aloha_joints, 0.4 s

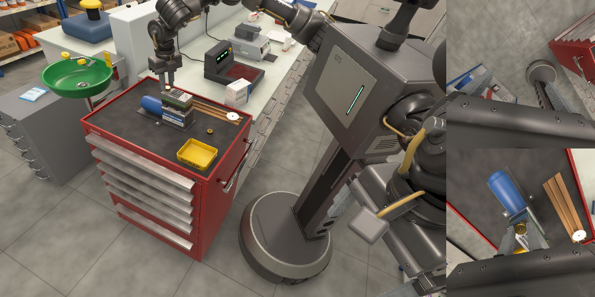R joints 115 17 -133 67 -67 36 18, 648 -272 1048, 0 0 -100, -86 -51 0, 24. L joints -13 141 19 99 -78 48 119, 420 478 1256, 0 0 -100, 0 -100 0, 110. Torso joints 753. Camera 664 564 1576, -22 -66 -72, -97 21 10
[-0.229, 2.459, 0.332, 1.732, -1.368, 0.839, 2.086, 1.00, 2.009, 0.291, -2.322, 1.162, -1.162, 0.624, 0.307, 0.22, 0.753]

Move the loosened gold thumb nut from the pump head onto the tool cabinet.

[-0.230, 2.461, 0.333, 1.730, -1.368, 0.840, 2.085, 1.00, 2.008, 0.289, -2.325, 1.155, -1.163, 0.627, -0.667, 0.00, 0.753]
